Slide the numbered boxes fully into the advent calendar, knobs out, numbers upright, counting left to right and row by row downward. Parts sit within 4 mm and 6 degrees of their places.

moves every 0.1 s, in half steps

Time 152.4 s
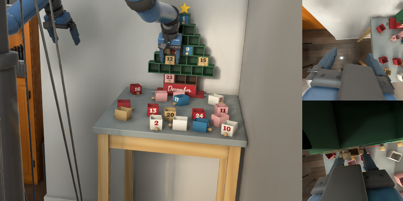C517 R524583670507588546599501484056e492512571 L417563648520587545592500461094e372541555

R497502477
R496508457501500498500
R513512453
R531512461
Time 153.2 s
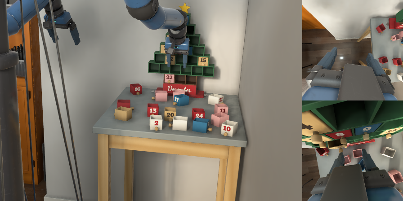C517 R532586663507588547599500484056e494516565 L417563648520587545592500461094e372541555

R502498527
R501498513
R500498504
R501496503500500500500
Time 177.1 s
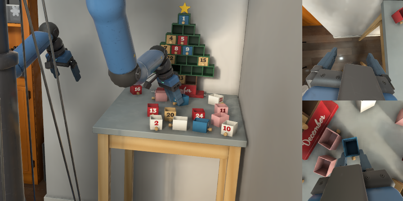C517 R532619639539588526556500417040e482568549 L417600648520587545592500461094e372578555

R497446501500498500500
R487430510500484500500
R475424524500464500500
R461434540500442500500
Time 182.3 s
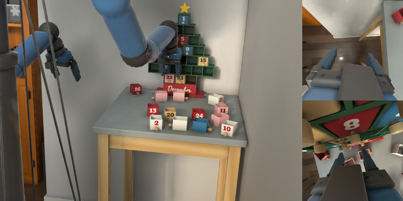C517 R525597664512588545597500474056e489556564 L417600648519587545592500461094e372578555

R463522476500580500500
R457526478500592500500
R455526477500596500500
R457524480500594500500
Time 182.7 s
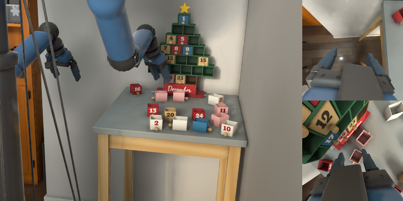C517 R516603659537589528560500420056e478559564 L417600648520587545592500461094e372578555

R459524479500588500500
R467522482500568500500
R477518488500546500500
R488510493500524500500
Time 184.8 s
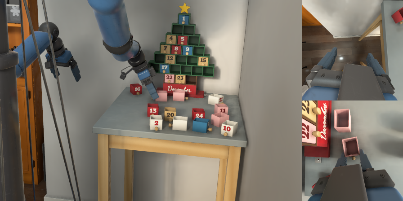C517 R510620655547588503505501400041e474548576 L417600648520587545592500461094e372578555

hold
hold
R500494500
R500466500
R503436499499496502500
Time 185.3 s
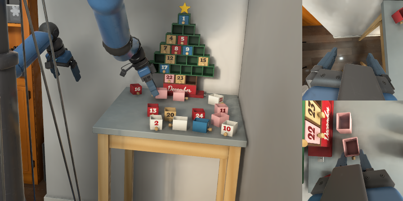C517 R510614655547588503506501400040e474549575 L417600648520587545592500461094e372578555

R514414497497482501500
R528402496498468499500
R544398494500450500500
R555394493500434500500
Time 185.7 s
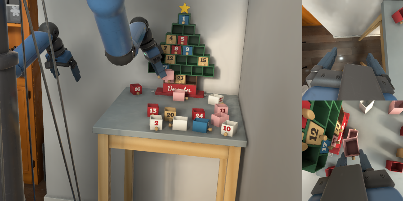C517 R517593654543589517536500407040e477555568 L417600648520587545592500461094e372578555

R560392492500426500500
R560392492501424498500
R558392492501422498500
R558392492500422500500
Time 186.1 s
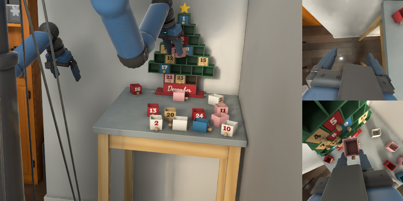C517 R530568653526588539582501443040e488556564 L417600648520587545592500461094e372578555

R554398495500428500500
R549406501500434500500
R538434514498452499500
R523464527500474500500
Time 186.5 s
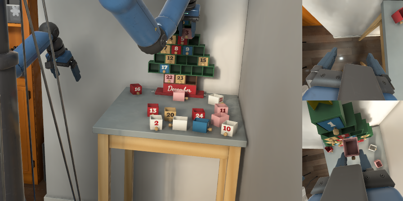C517 R540551654508589546598501482040e502545569 L417600648520587546592500461094e372578555

R510486524501490498500
R502496510
hold
hold
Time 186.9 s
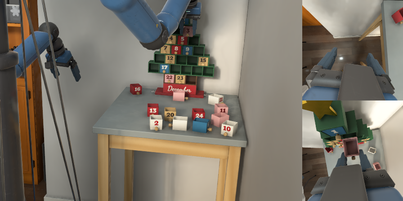C517 R541550657507588546599500484040e504542571 L417600648520587545592500461094e372578555

hold
hold
R501500509
R501500518
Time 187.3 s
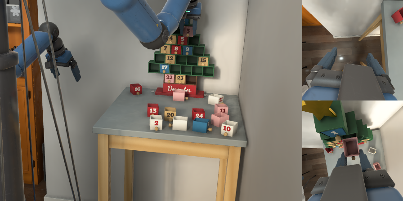C517 R541550658507588546599500484040e504542572 L417600648520587545592500461094e372578555

R502498527
R504498532
R506498537
R506500537
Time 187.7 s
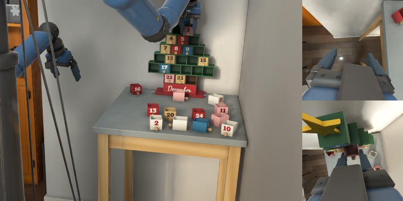C517 R542550666507588546599500484040e504536575 L417600648520587545592500461094e372578555

R504500521
R502498505
hold
hold
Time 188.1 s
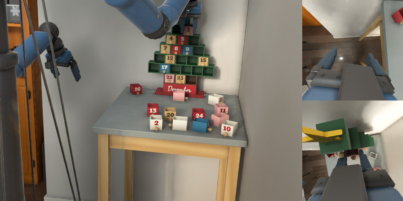C517 R542550667508588546599500484040e504534577 L417600648520587545592500461094e372578555

hold
R500500500500500500516
hold
hold
hold
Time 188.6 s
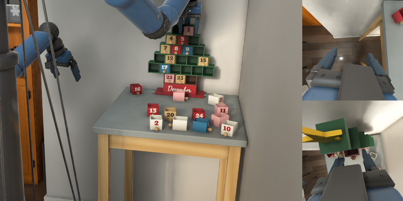C517 R542550667507588546599500484056e504534577 L417600648520587545592500461094e372578555

R498500495
R495502476
R489508459
R472512462
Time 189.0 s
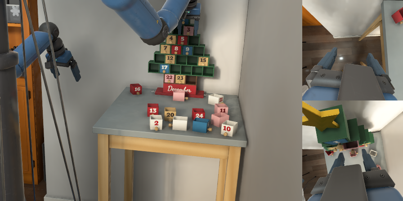C517 R541551661508588546599500484056e504539574 L417600648520587545592500461094e372578555

R457514478
R460510496
R473506513
R488504528
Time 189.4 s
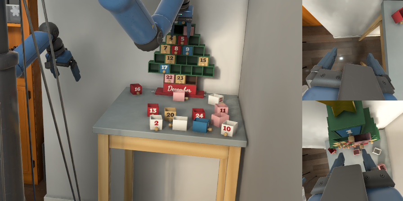C517 R533554662508588546599500484056e499543572 L417600648520587545592500461094e372578555

R501502533
R505498524
R503498514
hold
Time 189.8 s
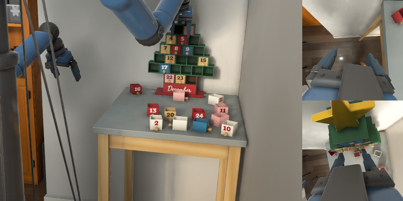C517 R534554666508589546599500484056e499540575 L417600648520587545592500461094e372578555

hold
hold
hold
hold
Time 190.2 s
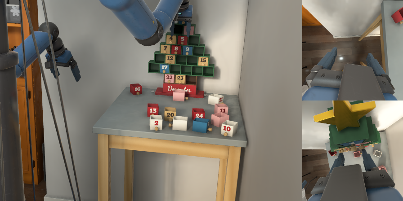C517 R534553666508588546599500484056e499540575 L417600648520587545592500461094e372578555

R506508476500498500500
R515522448500496500500
R531544431502492501500
R548562422502492501500
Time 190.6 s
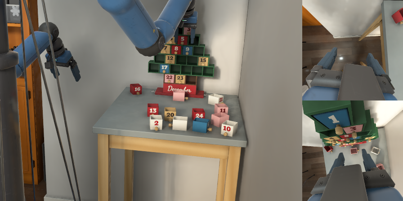C517 R539561655506588547599500488056e501547569 L417600648520587545592500461094e372578555

R556572419500492500500
R555574421500490500500
R554574423500490500500
R554574423498492499500
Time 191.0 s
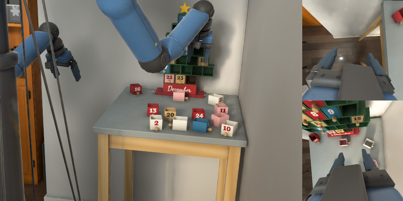C517 R552577637502588547600500495056e504557554 L417600648520587545592500461094e372578555

R555574421500492500500
R553572420500490500500
R555572421500490500500
R554572423500492500500
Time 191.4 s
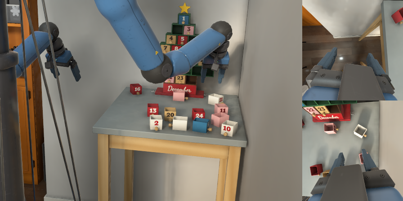C517 R564594620499588547600500502056e506563543 L417600648520587545592500461094e372578555

R551572426498492499500
R545564434498492499500
R534550449
R522534468500498500500
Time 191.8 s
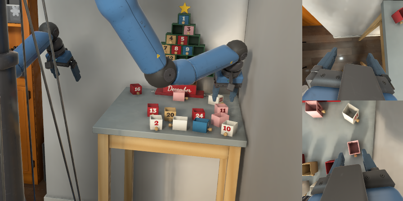C517 R573607607496588547600501507056e509564536 L417600648520587545592500461094e372578555

R511518485
R504504495
hold
hold
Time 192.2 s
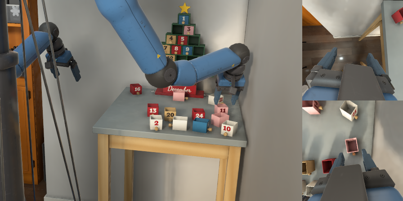C517 R574608606496588547600500507056e510564535 L417600648520587545592500461094e372578555

R500530506
R498558510500498500500
R498554510
R499536508
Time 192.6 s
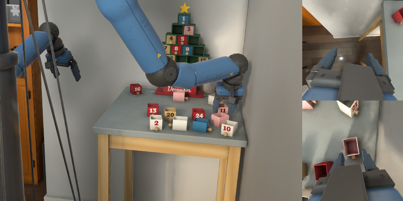C517 R574618608496588547600501508056e510564536 L417600648520587545592500461094e372578555

R498518504
hold
hold
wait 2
R500500500500500500478
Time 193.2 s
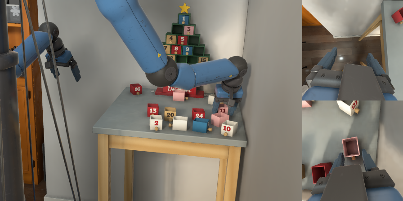C517 R574620608496588547600500508056e510563536 L417600648520587545592500461094e372578555

hold
hold
hold
hold
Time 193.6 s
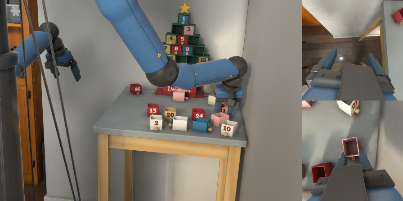C517 R574620608496588547600500508040e510563536 L417600648520587545592500461094e372578555

hold
R500482500
R498454499
R489434506501502498500
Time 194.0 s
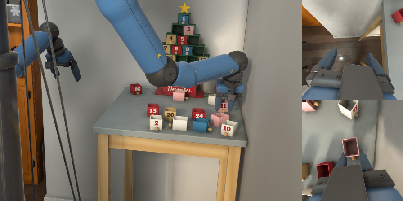C517 R574613608496588547600500508040e510564536 L417600648520587545592500461094e372578555

R473430519500504500500
R452438536500506500500
R431454556500506500500
R416466567500508500500
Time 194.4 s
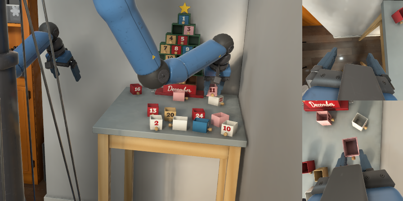C517 R561601618499588547600500503040e504566538 L417600648519587545592500461094e372578555

R410466569500510500500
R410466569500510500500
R410468569501508503500
R410468569501508503500
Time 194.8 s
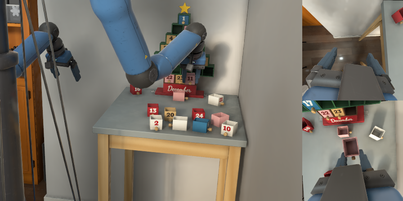C517 R541594633502588547600500495040e495567543 L417600648520587545592500461094e372578555

R410466569500510500500
R410466569500510500500
R410468569500508500500
R418470567500508500500
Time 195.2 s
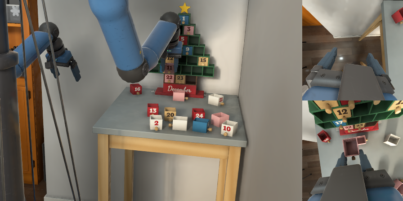C517 R520587648506589546599500488040e488565552 L417600648519587545592500461094e372578555

R428472568502508501500
R448478563
R473488554500502500500
R493496536
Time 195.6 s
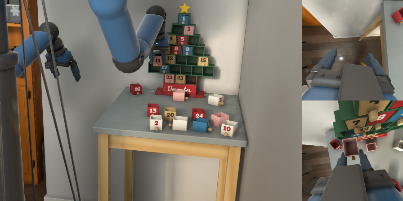C517 R511583661508589546599500484040e484560561 L417600648520587545592500461094e372578555

R500498515
hold
hold
hold
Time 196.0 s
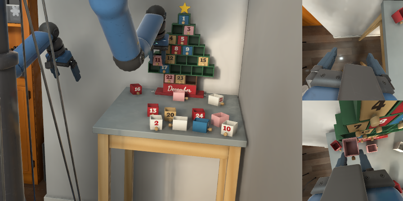C517 R511583661507588546599500484040e484559563 L417600648520587545592500461094e372578555

hold
R501498507
R504496517
R504496526
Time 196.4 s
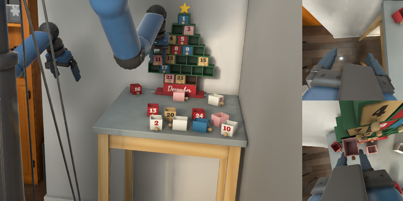C517 R511582664507588546599500484040e485557564 L417600648520587545592500461094e372578555

R506498533
R506498537
R506498537
R504498521
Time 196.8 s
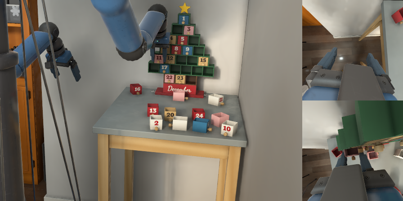C517 R513582672507589546599500484040e486551570 L417600648520587545592500461094e372578555

hold
R500498500
hold
hold
R500498500500500500516
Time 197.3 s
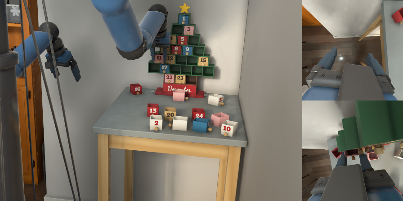C517 R513582672507588546599500484040e486551571 L417600648520587545592500461094e372578555

hold
hold
R499500497
R498502495
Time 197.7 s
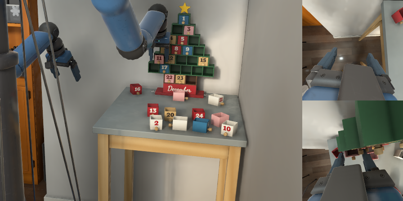C517 R513582672507588546599500484056e486551571 L417600648520587545592500461094e372578555

R495504476
R495508459
R514514456
R533516462
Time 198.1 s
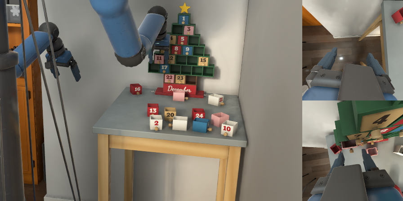C517 R513584665507588546599500485056e486556565 L417600648520587545592500461094e372578555

R536514482
R529508503
R519502521
R509500530
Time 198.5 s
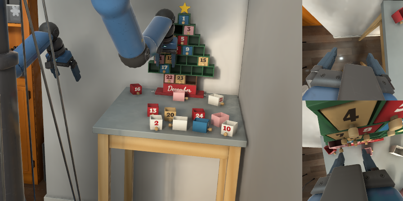C517 R520586665507589546599500484056e489555565 L417600648520587545592500461094e372578555

R504498526
R503498514
R500498506
hold
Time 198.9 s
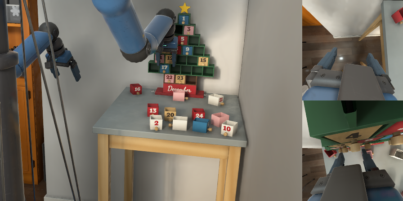C517 R520586668507589546599500485056e490552568 L417600648520587546592500461094e372578555

hold
R501500503
R501500498
R498502469
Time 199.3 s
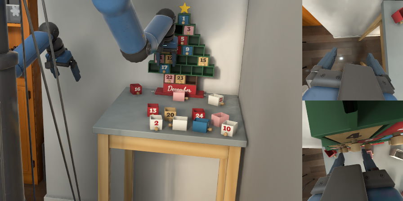C517 R520586668507589546599500485056e489552568 L417600648520587545592500461094e372578555

R496508433502500501500
R497518403502496501500
R500528385500494500500
R502534377500494500500
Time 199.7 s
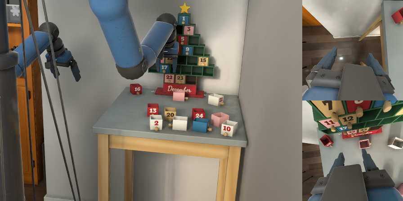C517 R520590649506588547599500487056e487565552 L417600648520587545592500461094e372578555

R502536375500494500500
R502536377500492500500
R502536377498492499500
R502536377498494499500
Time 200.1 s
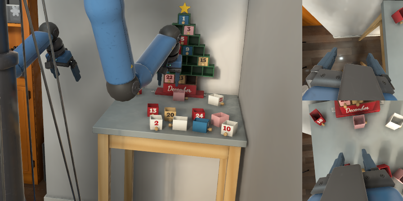C517 R521598622504588547600500492056e481576530 L417600648520587545592500461094e372578555

R502536377499494502500
R502534382499494502500
R503534390500494500500
R500528418
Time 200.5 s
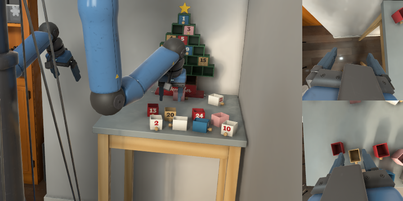C517 R522605596501588548600500497056e471580511 L417600648520587545592500461094e372578555

R500522448498498499500
R500512474498498499500
hold
hold
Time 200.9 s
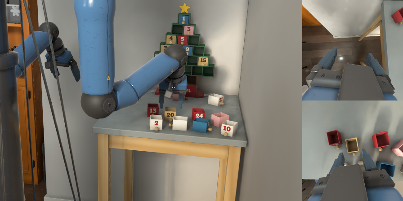C517 R522608588501588547600500498056e467580507 L417600648520587545592500461094e372578555

hold
R502532505
R502560512
R501554509
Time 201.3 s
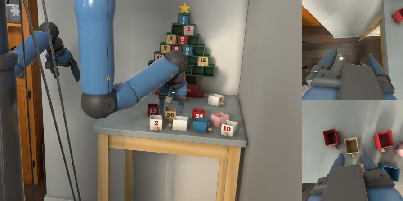C517 R522615590501588547600500498056e467580507 L417600648520587545592500461094e372578555

R500534506
R499516502
R500504500
hold
